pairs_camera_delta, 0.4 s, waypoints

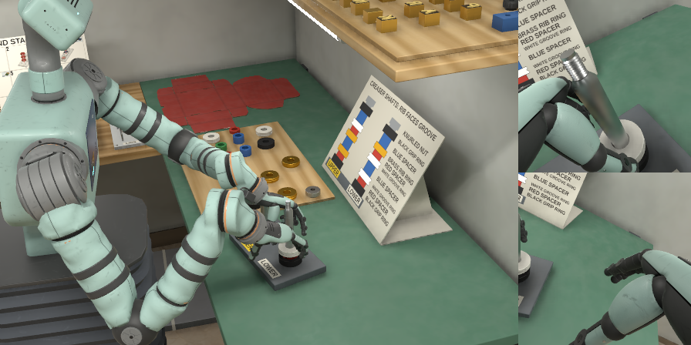R 35 162 1343, 1 65 76, 99 -12 10, 81, tips 13 -10 103, 18 89 104, 3 90 105. L 69 144 1533, 21 97 13, -91 24 -33, 42, tips 13 -1 105, 12 -76 105, 5 -36 57. Base. Camera 1765, -6 -87 -49

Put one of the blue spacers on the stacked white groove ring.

R: position x=+0 y=+0 z=+0 rotation rx=-0.1 ry=+0.0 rz=+0.0 thumb thumb_x=+0 thumb_y=+0 thumb_z=+0 | L: position x=-14 y=-105 z=-41 rotation rx=+0.1 ry=+0.2 rz=+0.1 grip=-1 thumb thumb_x=+0 thumb_y=+0 thumb_z=+0 index index_x=+1 index_y=-1 index_z=+0 middle middle_x=+0 middle_y=+0 middle_z=+5 | base forward=+0 left=+0 turn_left=+0.0
